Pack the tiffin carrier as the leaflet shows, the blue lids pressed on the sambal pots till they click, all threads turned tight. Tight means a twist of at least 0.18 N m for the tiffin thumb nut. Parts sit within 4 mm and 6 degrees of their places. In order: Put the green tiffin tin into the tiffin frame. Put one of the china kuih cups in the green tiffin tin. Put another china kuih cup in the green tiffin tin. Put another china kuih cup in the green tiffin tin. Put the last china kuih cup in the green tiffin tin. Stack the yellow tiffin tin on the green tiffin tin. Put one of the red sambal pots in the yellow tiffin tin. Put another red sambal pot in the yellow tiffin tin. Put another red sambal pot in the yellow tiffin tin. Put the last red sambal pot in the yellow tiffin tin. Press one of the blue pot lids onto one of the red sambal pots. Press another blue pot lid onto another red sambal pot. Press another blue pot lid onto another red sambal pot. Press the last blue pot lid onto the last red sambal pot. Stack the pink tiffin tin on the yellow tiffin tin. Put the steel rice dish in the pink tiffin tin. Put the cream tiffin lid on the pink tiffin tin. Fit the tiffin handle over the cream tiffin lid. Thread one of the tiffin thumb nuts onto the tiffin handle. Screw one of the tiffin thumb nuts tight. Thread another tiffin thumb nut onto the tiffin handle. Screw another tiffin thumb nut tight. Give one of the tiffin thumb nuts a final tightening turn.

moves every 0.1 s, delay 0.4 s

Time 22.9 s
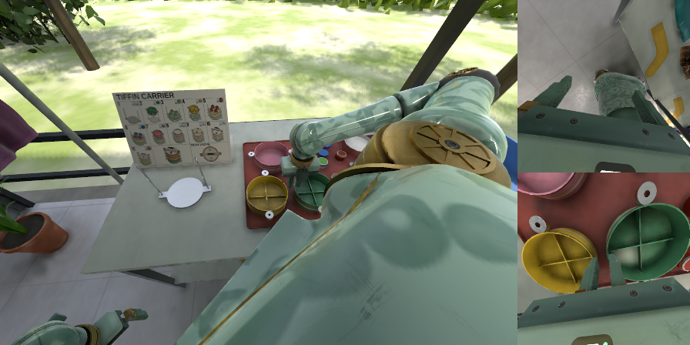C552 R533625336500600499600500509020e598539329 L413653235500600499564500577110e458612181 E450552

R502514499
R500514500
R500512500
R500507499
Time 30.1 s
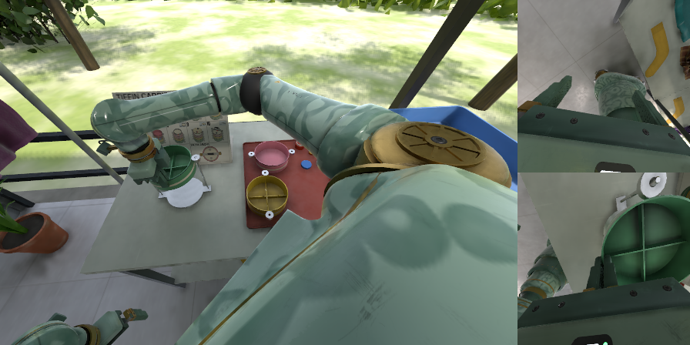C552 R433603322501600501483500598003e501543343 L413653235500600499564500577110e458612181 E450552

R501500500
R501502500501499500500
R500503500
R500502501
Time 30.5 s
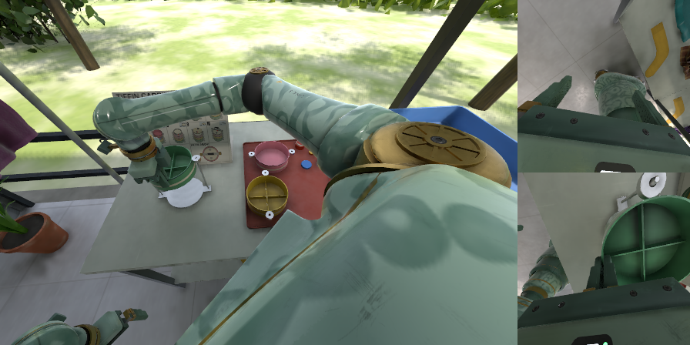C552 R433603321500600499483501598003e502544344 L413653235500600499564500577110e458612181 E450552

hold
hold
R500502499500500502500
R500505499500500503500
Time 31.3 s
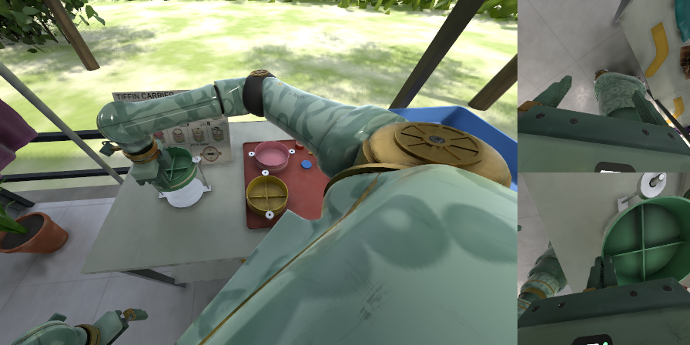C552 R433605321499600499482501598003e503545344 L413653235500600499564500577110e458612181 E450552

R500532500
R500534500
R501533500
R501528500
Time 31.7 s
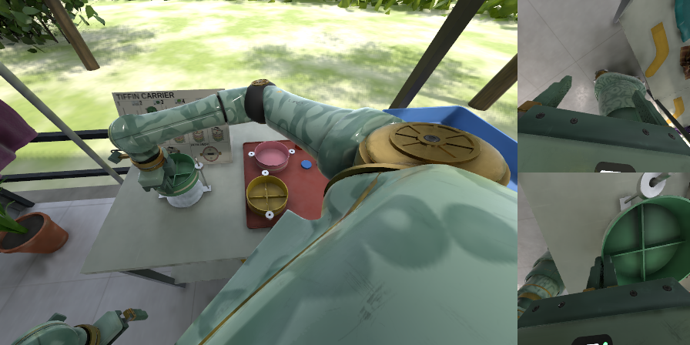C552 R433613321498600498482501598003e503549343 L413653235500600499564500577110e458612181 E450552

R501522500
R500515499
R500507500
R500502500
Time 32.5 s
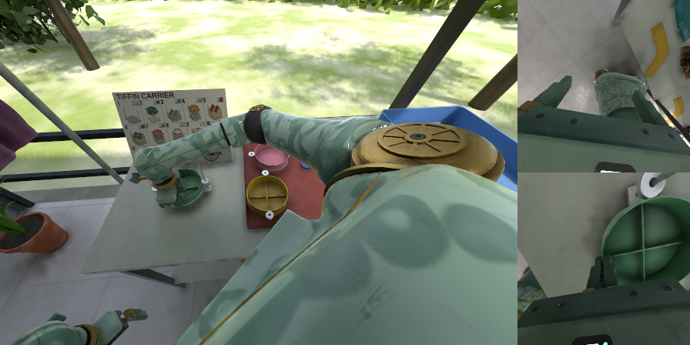C552 R433633321497600499482501598003e503562339 L413653235500600499564500577110e458612181 E450552

hold
hold
R501499499
hold
hold
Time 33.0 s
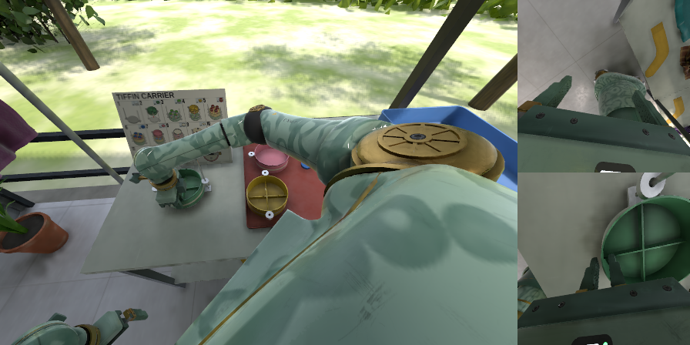C552 R433633321497600498482501598018e503562339 L413653235500600499564500577110e458612181 E450552

hold
R500488500
R502476500
R511470501500502500500
R523471501500504500500
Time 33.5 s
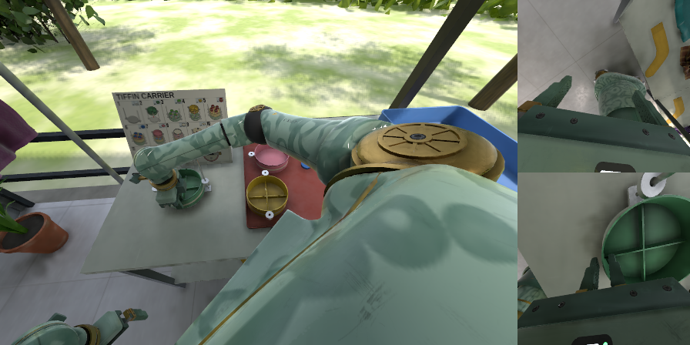C552 R433633321497600499482501598018e503562339 L413653235500600499564500577110e458612181 E450552

R536473502500507499500
R545478503499509499500
R550483507499508499500
R552488511500507499500
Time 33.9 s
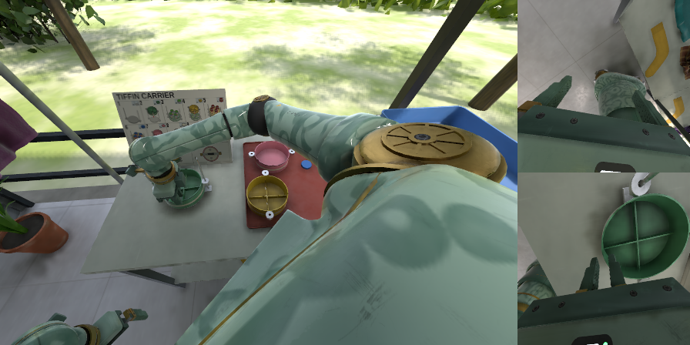C552 R436624321497600499484501599018e505558342 L413653235500600499564500577110e458612181 E450552

R552493514500506499500
R552496516499505499536
R552498518499505498500
R552499520500504498500
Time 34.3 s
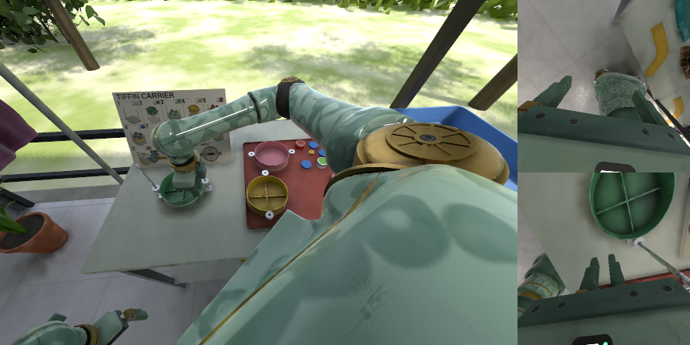C552 R455615324497600499495501600018e521551350 L413653235500600499564500577110e458612181 E450552

R551500520500504499500
R550501520500504499500
R551502522500503499500
R550502522500503499500
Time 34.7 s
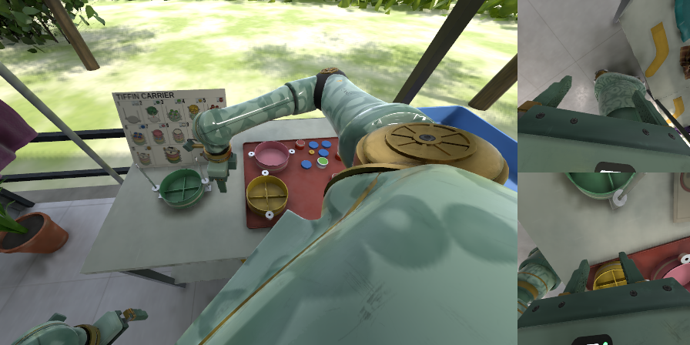C552 R477613331498600499503501600054e543547353 L413653235500600499564500577110e458612181 E450552

R549502521500503499500
R550502522500503499500
R549502522500503499500
R549503523500503499500
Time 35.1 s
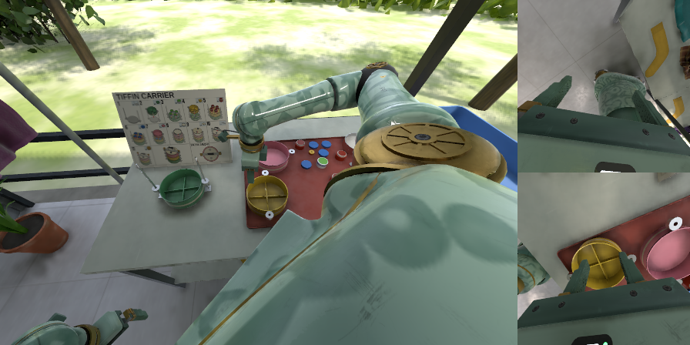C552 R498614340498600499508501600054e567543349 L413653235500600499564500577110e458612181 E450552

R549503523500503500500
R549503522500503500500
R549504522500503499500
R549505523501504499500
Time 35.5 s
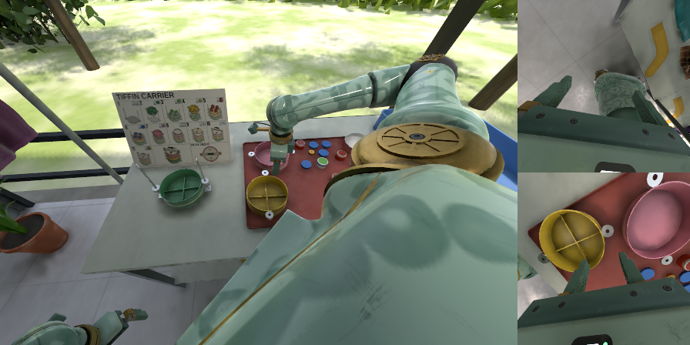C552 R519615350499600499512501599054e586537340 L413653235500600499564500577110e458612181 E450552

R548505522501505499500
R547506522500505499500e513496485
R546508522500506499500
R542510521500507499500
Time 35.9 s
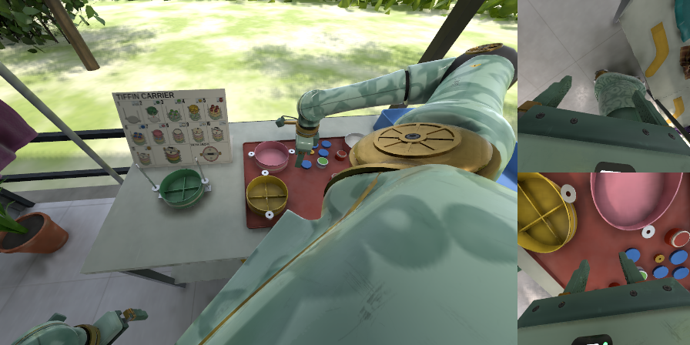C552 R540616359499600499517502599054e597530330 L413653235500600499564500577110e458612181 E450552

R535516519500509499500
R527520517501511499500
R517522511501508499500
R508520505501504499500
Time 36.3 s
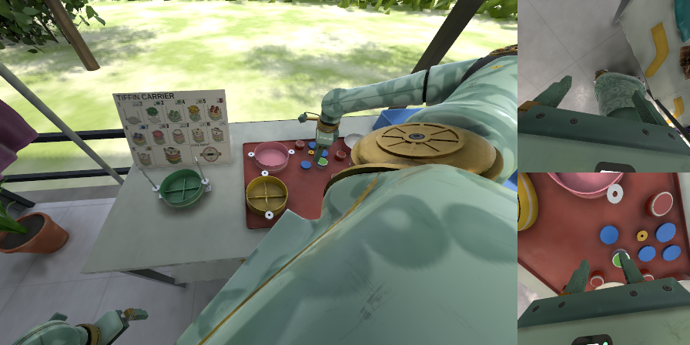C552 R560620369500600499525501597054e602528324 L413654235500600499564500577110e457612181 E450552

R502512501
hold
hold
hold
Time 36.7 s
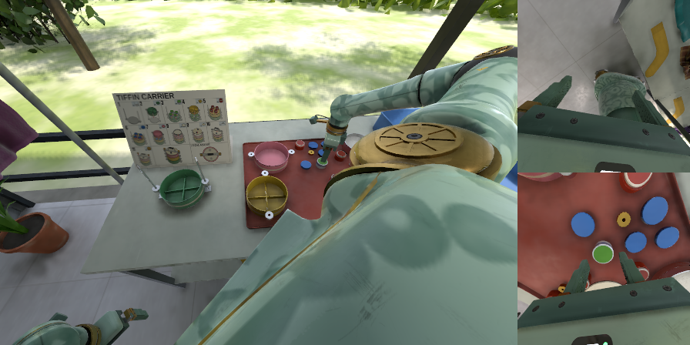C552 R570629375501600499537501593054e601529326 L413654235500600499564500577110e457612180 E450552

R499505498499500501500
R499511496
R500514496
R500514498
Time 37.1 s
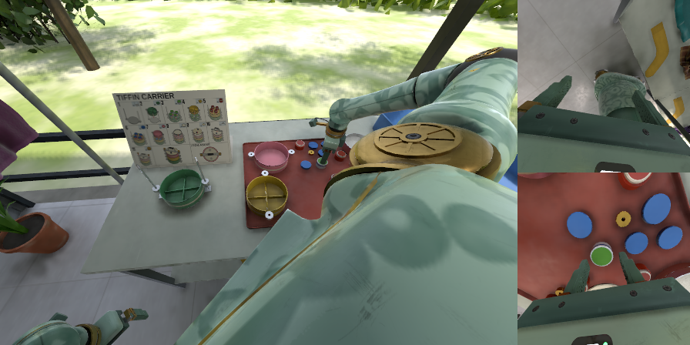C552 R570631375501600500538500593054e599530328 L413654235500600499564500577110e457612181 E450552

R500509500
hold
hold
R500499499500500500486
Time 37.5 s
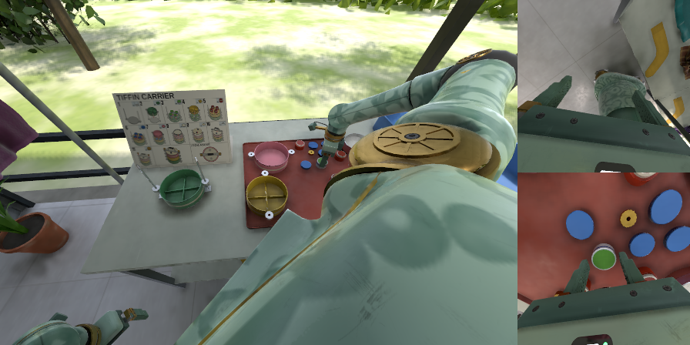C552 R570636374500600499538501592054e598531329 L413654235500600499564500577110e457612180 E450552

hold
hold
hold
R500499500500500500495
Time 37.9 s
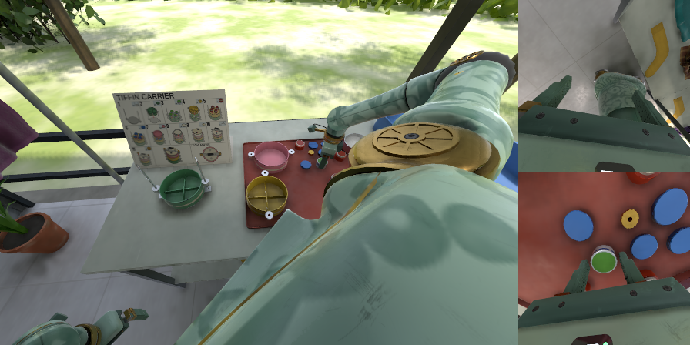C552 R570637374500600499538501593049e597532330 L413654235500600499564500577110e457612181 E450552

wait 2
R500489500
R498479499
R489475494
R477476490e507496491
R465477485
R457478482
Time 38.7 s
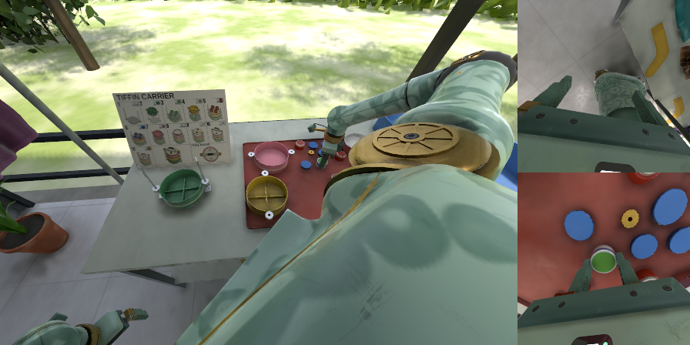C552 R570636374500600499538501593044e598531329 L413654235500600499564500577110e457612180 E450552

R453480479500501500500
R452483478
R451484479
R450485479
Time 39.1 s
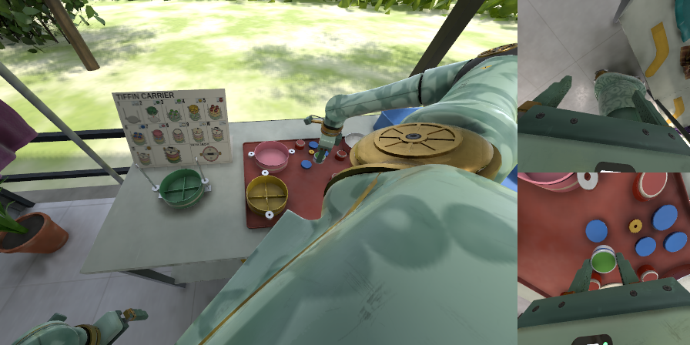C552 R561625370501600499538501593044e601528326 L413653235500600499564500577110e458612181 E450552

R450486479
R450487479
R450488480500500501500
R449489480
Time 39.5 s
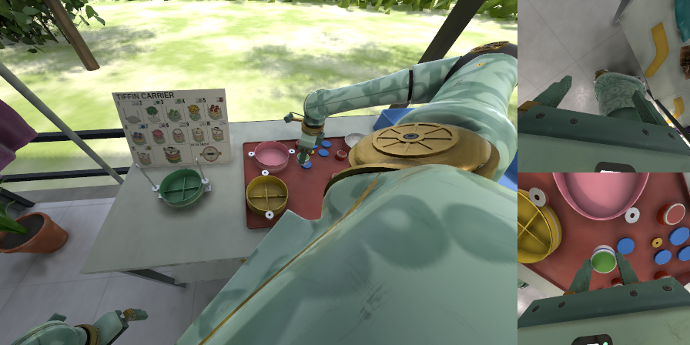C552 R541617361501600499539500592044e597529330 L413653235500600499564500577110e458612181 E450552

R449489480e462514524
R449490480e457511523
R448490480e452512521
R449492480e450511518
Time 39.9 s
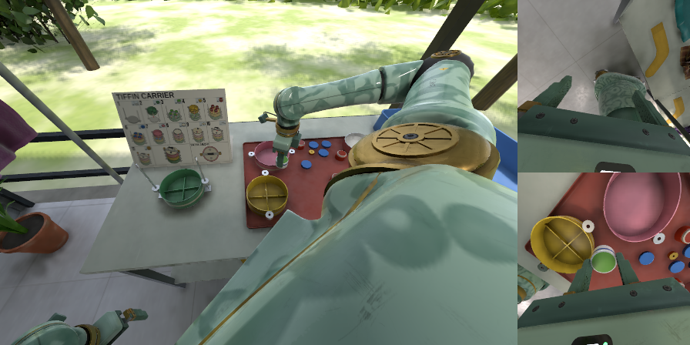C552 R520611353501600499538500592044e587535339 L413653235500600499564500577110e458612181 E450552

R449492480e447510514
R449492481e446507510
R448493481e446503507
R448494482e446501503
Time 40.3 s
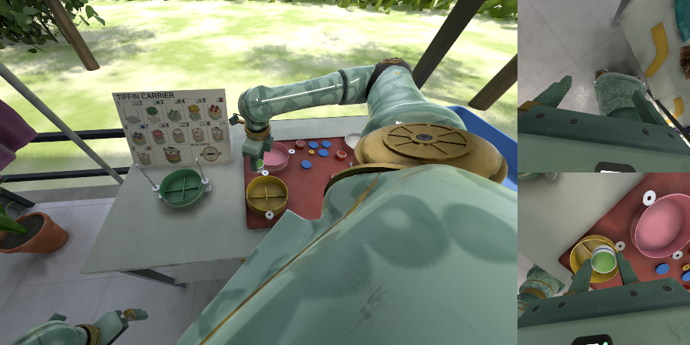C552 R498607344501600500538500592044e569541349 L413653235500600499564500577110e458612181 E450552

R447496484
R447498486
R450502491
R455507498
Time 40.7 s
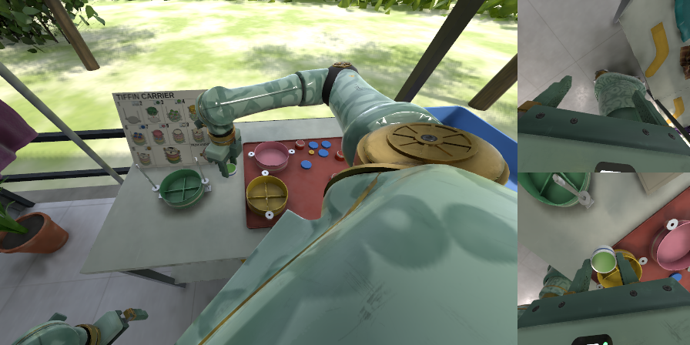C552 R475604336501600499538500592044e545544354 L413654235500600499564500577110e458612181 E450552

R461515505
R468520510
R480522509
R491520505
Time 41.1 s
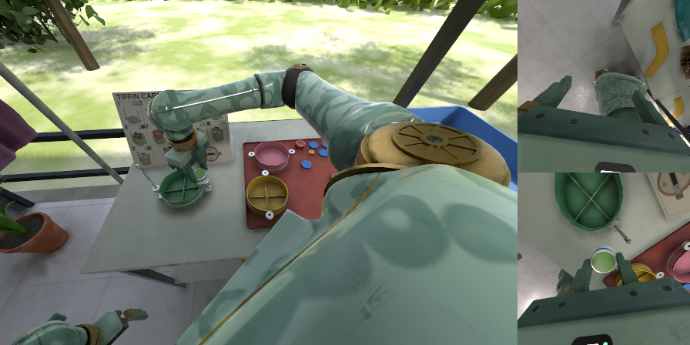C552 R453604330502600499538500592044e522545351 L413653235500600499564500577110e458612181 E450552

R498512502
hold
R501500501
hold
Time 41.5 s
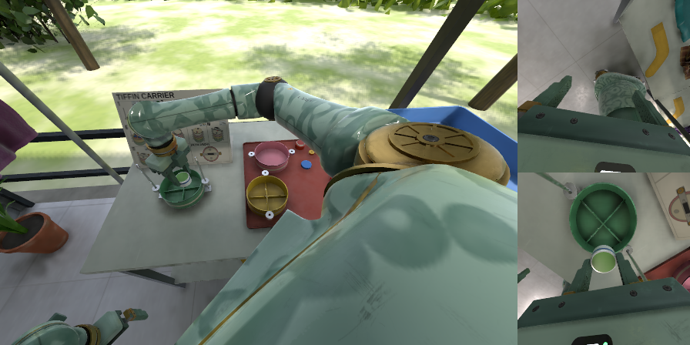C552 R439612333501600499538500592044e510550346 L413653235500600499564500577110e458612181 E450552

hold
hold
R501504499
R501509499499500500500
R501513499
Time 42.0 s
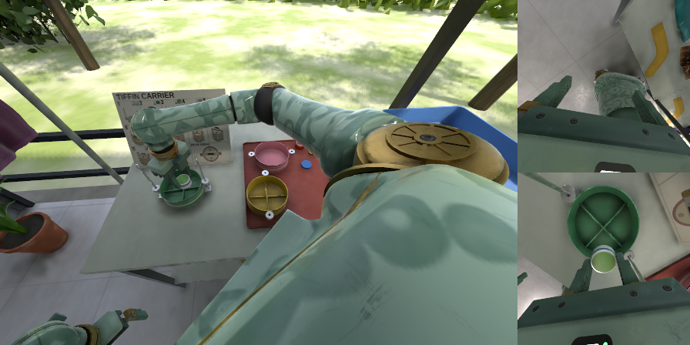C552 R438615333501600499538500592044e509552346 L413653235500600499564500577110e458612181 E450552

R500515500
R501521500
R500525500
R500526499
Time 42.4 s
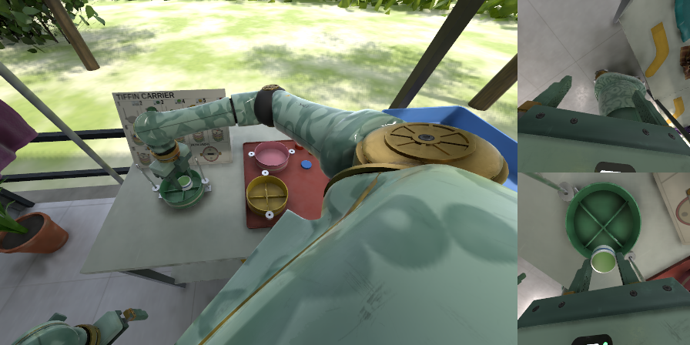C552 R439617333501600499538501592044e509553345 L413653235500600499564500577110e458612181 E450552

R500525499
R500520500
R501514500
R500507500
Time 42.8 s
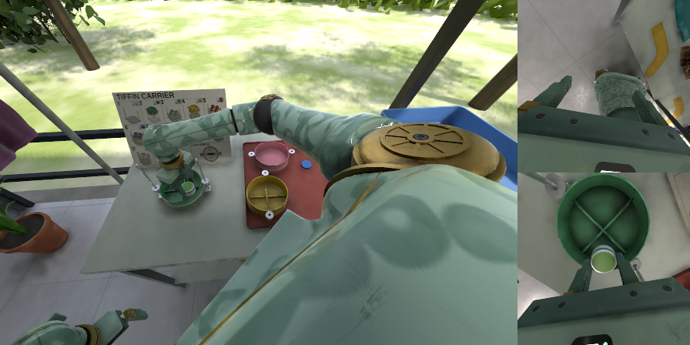C552 R439627333501600498538501592044e509558344 L413653235500600499564500577110e458612181 E450552

R500502499500500500510
R500501499500500500506
hold
hold
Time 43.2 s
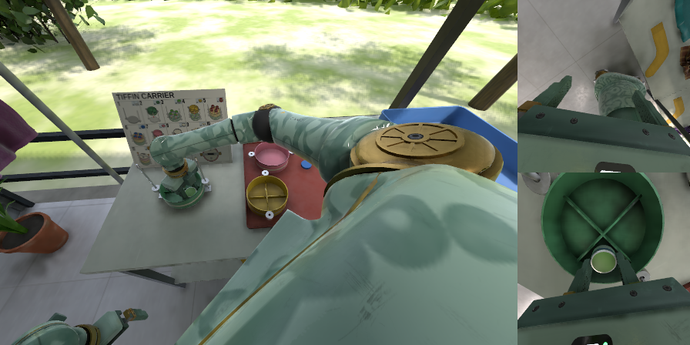C552 R439635333501600498538501592044e509563342 L413653235500600499564500577110e458612181 E450552

hold
hold
hold
R500486500
R501471500
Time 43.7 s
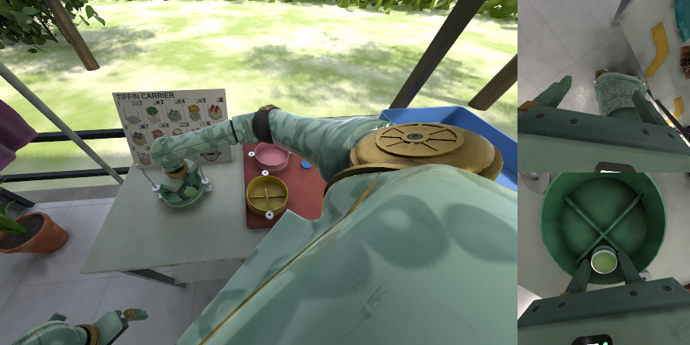C552 R439635333501600498538501592050e508563341 L413653235500600499564500577110e458612181 E450552

R501458499
R503453499500500500500
R510457496
R519468492
R531481487
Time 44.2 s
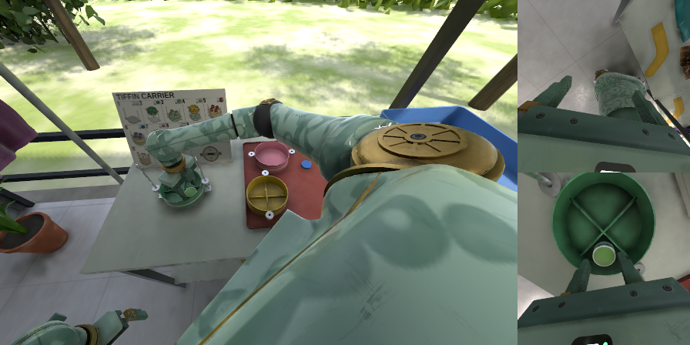C552 R439628333500600499538501592050e509560343 L413653235500600499564500577110e458612181 E450552

R542492484
R548504482
R551511482
R552513485
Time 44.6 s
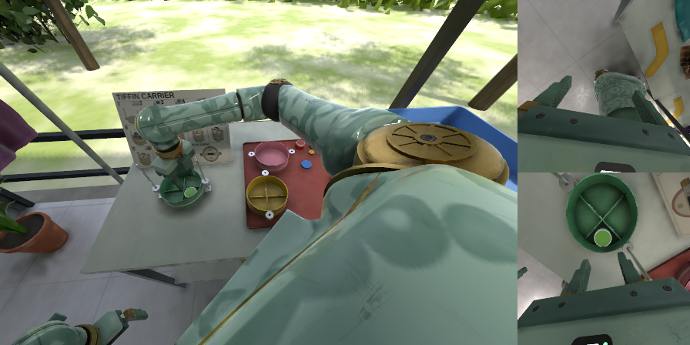C552 R444611331500600499538501592050e513551348 L413653235500600499564500577110e458612181 E450552

R553512489
R554510494
R555508499500500500504
R555507503
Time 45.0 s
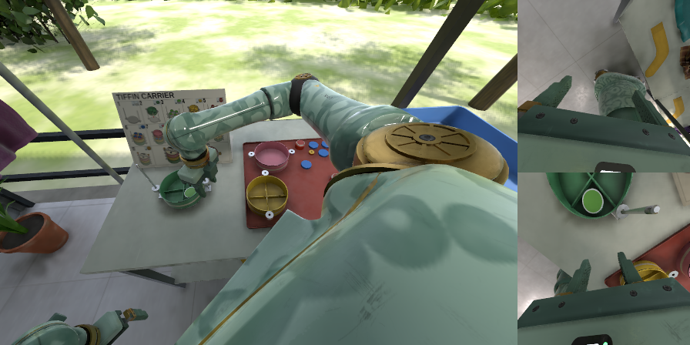C552 R464613324500600499538501593050e529550352 L413653235500600499564500577110e458612181 E450552

R556505506
R555503509
R554502512500499499500
R553501513
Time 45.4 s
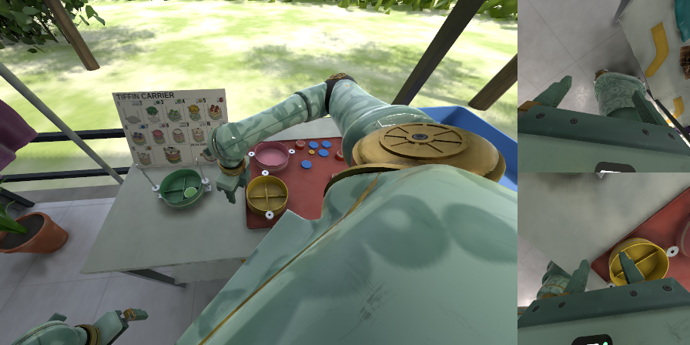C552 R487617322499600499538501592054e550550352 L413653235500600499564500577110e458612181 E450552

R553500514
R553500513
R554500512
R554500511
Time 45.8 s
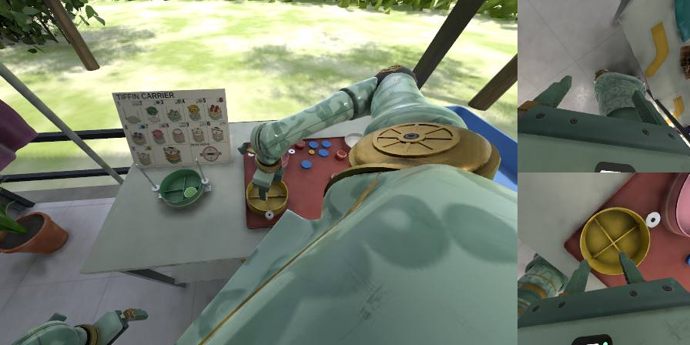C552 R510618326500600499537501593054e575544346 L413653235500600499564500577110e458612181 E450552

R554500510
R554501509e526475460
R554501507500500499500e522478461
R554500506e517480462
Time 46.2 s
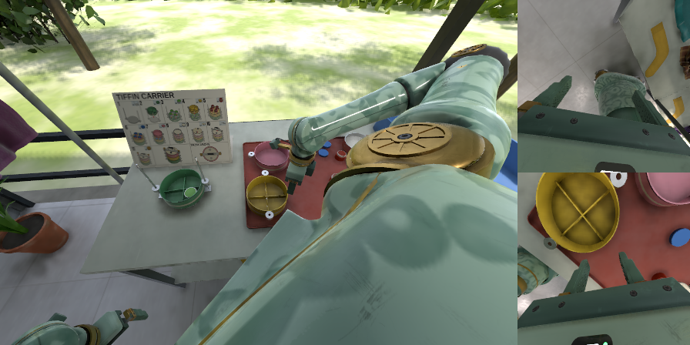C552 R533618332500600499537501593054e595531332 L413653235500600499564500577110e458612181 E450552

R555500506e513481465
R554500505e510485468
R555500504e508488470
R554500503e506492473
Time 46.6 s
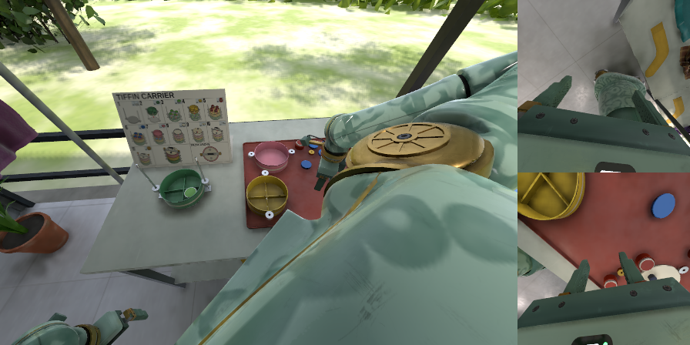C552 R556619335500600499538501593054e607519315 L413654235500600499564500577110e457612181 E450552

R555500503e506495475
R555500502e506501477
R555501501
R555501501500499499500
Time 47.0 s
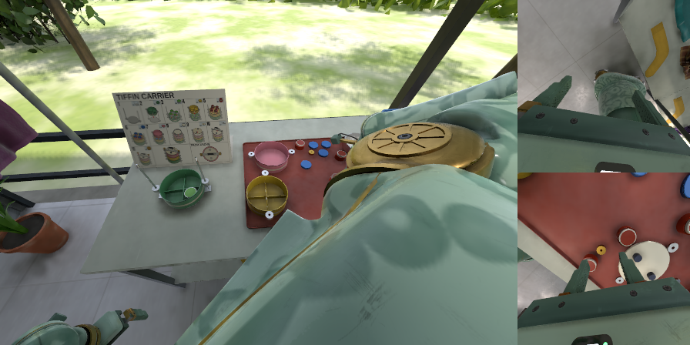C552 R580619337500600499538501592054e612512300 L413653235500600499564500577110e457612181 E450552

R554501501
R555502501e506515486
R554502501e506519488
R555503500e505521493
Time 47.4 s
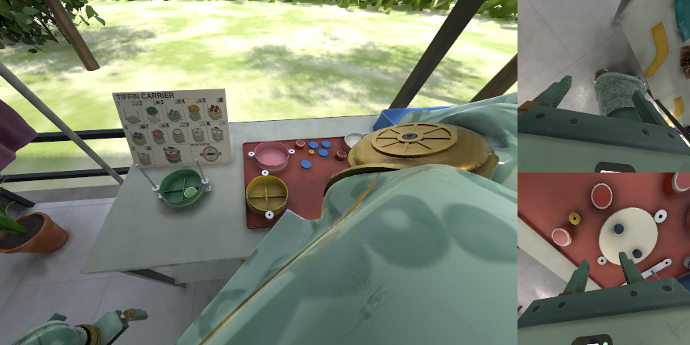C552 R603619338499600499538501592054e614512290 L413653235500600499564500577110e457612181 E450552

R554504500e504522498
R552506501e503525503
R547508501e502526507
R535511501e501524509
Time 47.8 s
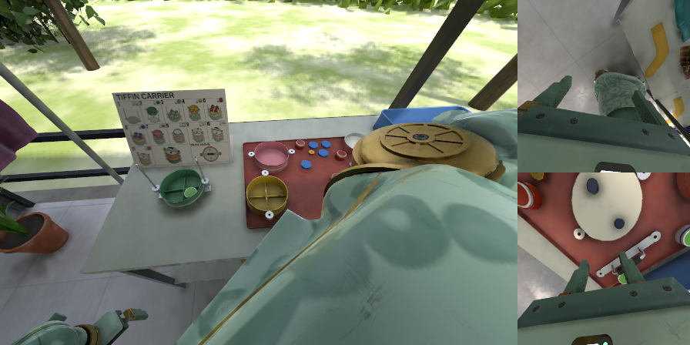C552 R626620339499600499537501593054e617518284 L413653235500600499564500577110e457612181 E450552

R522514501e500521508
R510518501
R503520501
R500513501
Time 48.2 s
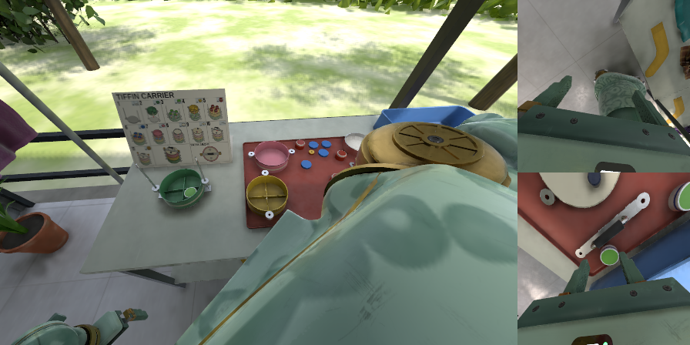C552 R648623339499600499537501593054e618529285 L413653235500600499564500577110e458612181 E450552

hold
hold
hold
R499504499
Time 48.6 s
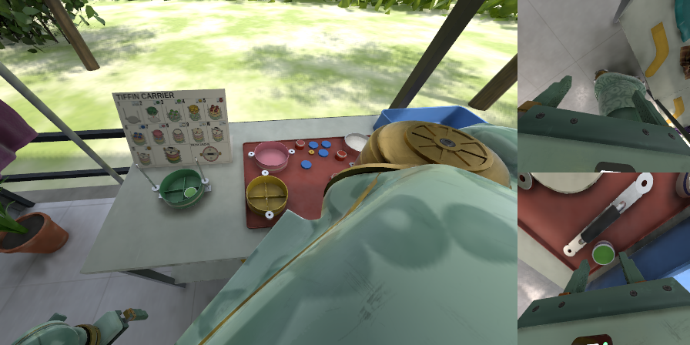C552 R652631339500600500537501593054e618537288 L413653235500600499564500577110e457612181 E450552

R499509499499501500500
R499512499
R499512500
R500508500
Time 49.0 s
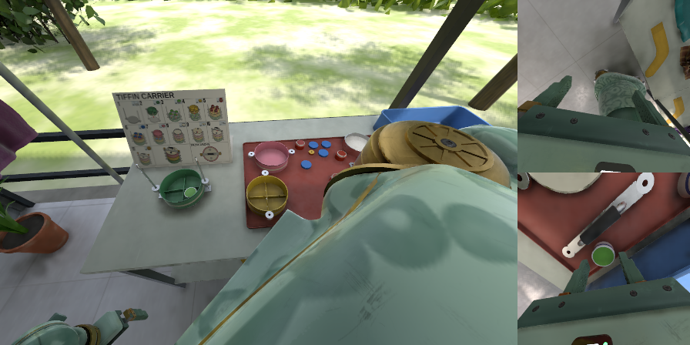C552 R652631339500600500537500593054e618538288 L413653235500600499564500577110e458612181 E450552

hold
hold
R499500500500500500486
hold
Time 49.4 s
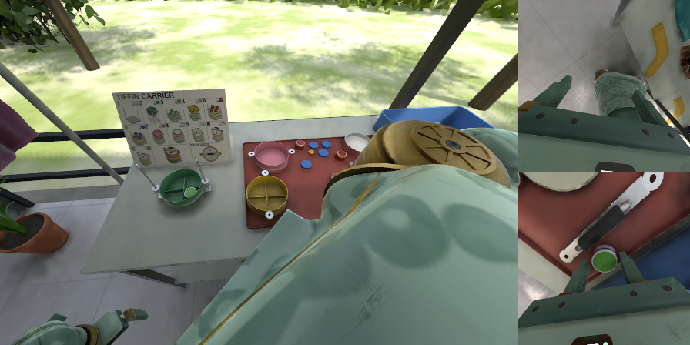C552 R651636339500600499538501593054e617541289 L413653235500600499564500577110e457612181 E450552

hold
hold
R500500500500500500495
hold
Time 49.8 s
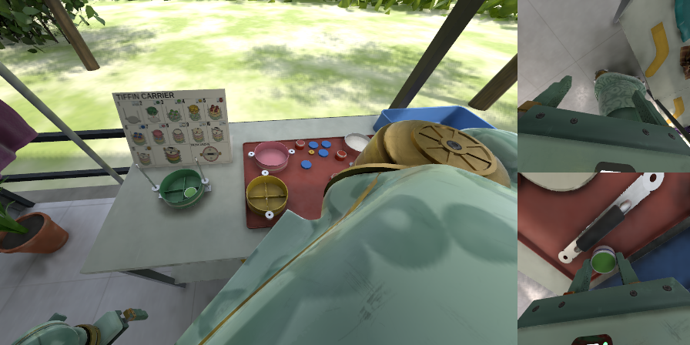C552 R651636339500600499538501593044e617542290 L413653235500600499564500577110e457612181 E450552

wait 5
R500486499
R500472500
R498462500
R493460500
R481464503
R467472505
R455480507
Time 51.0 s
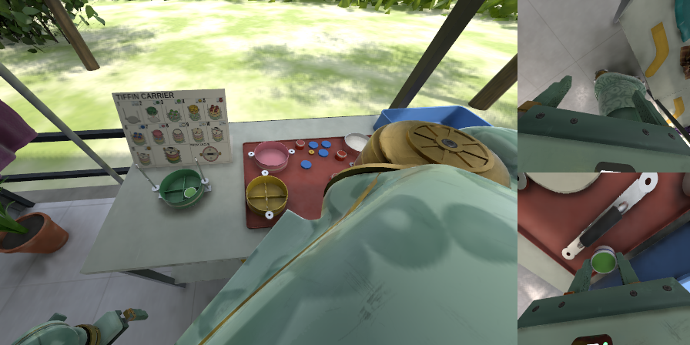C552 R651631339500600499538501592044e618537288 L413653235500600499564500577110e457612181 E450552

R447488509
R445494509501500501500
R444497509
R444498509
